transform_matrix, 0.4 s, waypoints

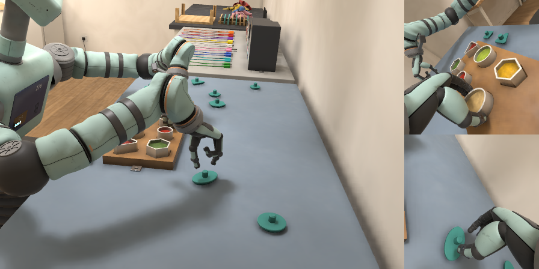R 662 -185 49, 0 0 -100, 86 52 0, 17, tips 13 19 105, 13 60 105, 6 37 63. L 536 63 40, 0 1 -100, 0 100 1, 38, tips 12 -14 104, 17 -64 105, 3 -65 105. Base. Camera 702 -926 463, -6 90 -42, 99 9 5
right matrix: -0.517 0.856 0.001 0.662 0.856 0.517 -0.001 -0.185 -0.001 0.001 -1.000 0.049; gripper: 0.017; thumb: 0.013 0.019 0.105; index: 0.013 0.060 0.105; middle: 0.006 0.037 0.063
left matrix: -1.000 0.001 -0.002 0.536 0.001 1.000 0.005 0.063 0.002 0.005 -1.000 0.040; gripper: 0.038; thumb: 0.012 -0.014 0.104; index: 0.017 -0.064 0.105; middle: 0.003 -0.065 0.105
base: 0.000 0.000 0.000

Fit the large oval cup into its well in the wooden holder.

right matrix: -0.517 0.856 0.001 0.663 0.856 0.517 -0.001 -0.185 -0.001 0.000 -1.000 0.049; index: 0.013 0.060 0.106
left matrix: -1.000 0.001 -0.007 0.536 0.001 1.000 0.010 0.063 0.007 0.010 -1.000 0.028; gripper: 0.023; thumb: 0.016 -0.044 0.095; index: 0.017 -0.044 0.100; middle: 0.004 -0.053 0.102
